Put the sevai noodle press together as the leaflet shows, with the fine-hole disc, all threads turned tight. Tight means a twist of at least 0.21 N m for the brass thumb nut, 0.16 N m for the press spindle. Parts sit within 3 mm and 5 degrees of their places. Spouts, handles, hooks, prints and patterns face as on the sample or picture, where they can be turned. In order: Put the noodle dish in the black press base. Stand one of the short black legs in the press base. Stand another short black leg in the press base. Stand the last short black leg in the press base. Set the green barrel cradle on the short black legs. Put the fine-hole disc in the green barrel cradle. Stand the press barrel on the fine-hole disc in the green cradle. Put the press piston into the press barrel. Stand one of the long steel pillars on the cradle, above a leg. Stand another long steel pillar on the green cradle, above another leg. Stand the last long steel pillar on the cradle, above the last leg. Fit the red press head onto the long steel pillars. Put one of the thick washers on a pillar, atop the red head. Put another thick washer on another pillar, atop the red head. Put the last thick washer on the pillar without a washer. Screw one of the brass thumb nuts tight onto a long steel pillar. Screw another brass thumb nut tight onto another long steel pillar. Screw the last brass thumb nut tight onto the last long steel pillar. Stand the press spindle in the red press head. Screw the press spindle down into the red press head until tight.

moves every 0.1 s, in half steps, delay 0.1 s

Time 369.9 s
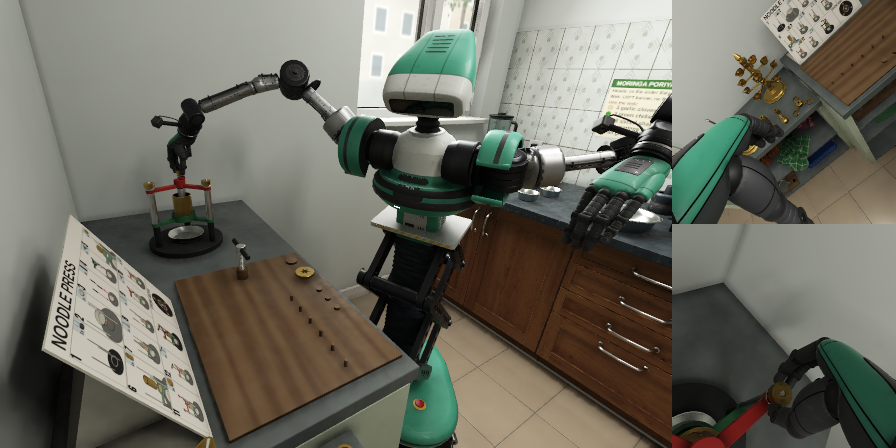C523 R369575524498600501440498580022t515529624i523565625m506566625r490543556l478541551e461505532 L612555375501600500590499543096t515512623i521394624m504394625r487393622l472396602e681532447

R502502499500594500500t501510497m500494498
R502502499499564498500t501509497i500496499
R502502499499546498500t501508498m500495498
R501502502497540499500i499495499m500494498
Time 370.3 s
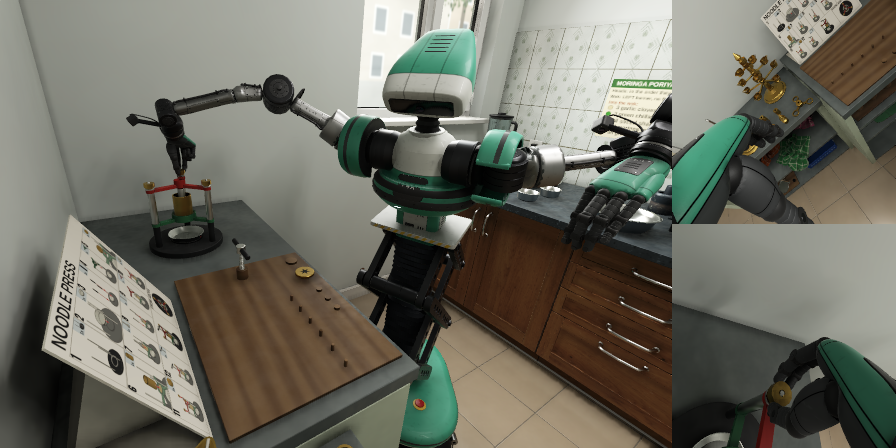C523 R369575523498600501494499600022t516529624i524565625m506566625r490543556l478541551e453516520 L611556375501600500590499543096t515512623i521394624m504394625r487393622l472396602e681532447

R500502500500538500500t500511497
R500502500499536498500t500510498
R502502499499524498500t500504499i500498499m500498499
R502502499497508499500t500499500i501500500m500501500
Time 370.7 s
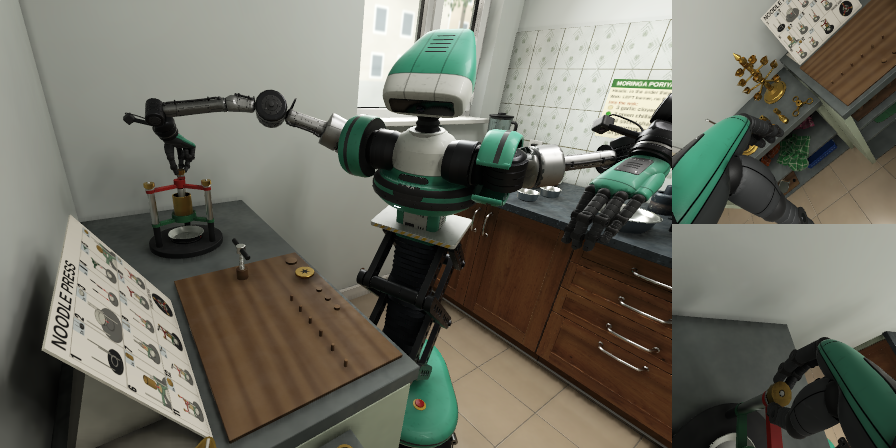C523 R369575523498600502520499598022t516529624i524565625m507566625r490543556l478541551e449528513 L612556375501600500590499543096t515512623i521394624m504394625r487393622l472396602e682532447

R502500499498480501500t500499500i500501500
R500500500498454501500t500498500i500502500m500502500
R502496499498440501500t500498500i500503500m500502500e534412555
R502496499500430500500t500498500i500502500m500502500
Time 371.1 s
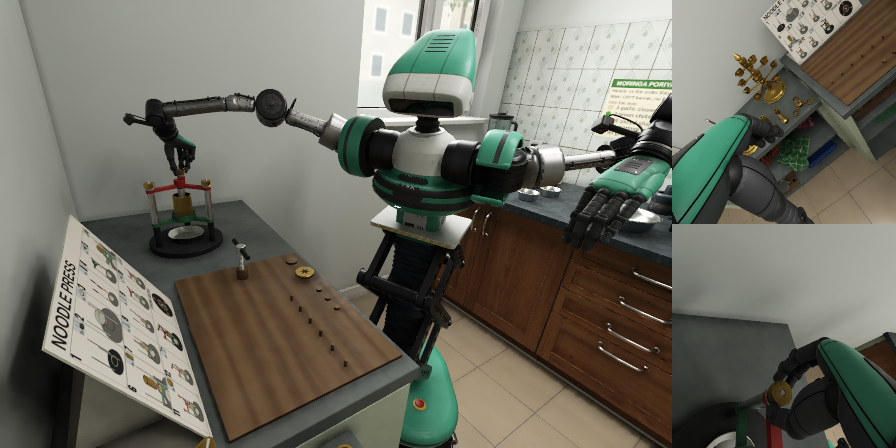C523 R369576523499600501503499600027t516526624i524568625m507568625r490543556l478541551e453516520 L612556375501600500590499543096t515512623i521394624m504394625r487393622l472396602e681532447

R500496500500412500500
R500498500500394500500t500499500r500500501l500500501e553440597
R503500501500384500500
R503500501501392502500t499499500r500498503l500499501e549478599
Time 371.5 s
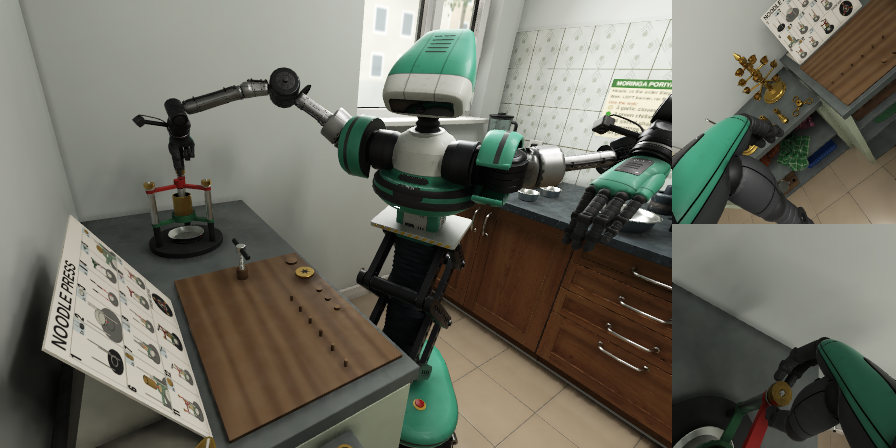C523 R369575524499600501443499582030t516525624i524569625m507570625r490542556l478541551e462505537 L612556375501600500590499543096t515512623i521394624m504394625r487393622l472396602e681532447

R502500499498418501500i500501500r500498506l501497503
R500500500498446501500t499499500r500500504l501499503
R499500498500460500500m500501500r500500503l501499506
R500500500500462500500r500500502
